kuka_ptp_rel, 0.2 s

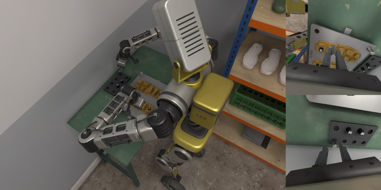R joints 77 30 -92 79 72 -66 35, 556 -134 88, 24 8 -97, -31 95 0, 33. L joints 71 41 -94 130 68 -75 4, 294 70 109, 1 -21 -98, 100 6 0, 15. Torso joints 458. Base. Camera -154 539 1169, 36 -43 -83, -83 -55 -8

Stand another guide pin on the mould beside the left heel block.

R: PTP_REL {A1 -0.12, A2 -2.29, A3 0.54, A4 -4.51, A5 0.96, A6 1.46, A7 -5.32}
L: PTP_REL {A1 -0.93, A2 1.88, A3 -5.29, A4 4.81, A5 -3.33, A6 2.31, A7 -7.43}
L: GRIP(9.8)
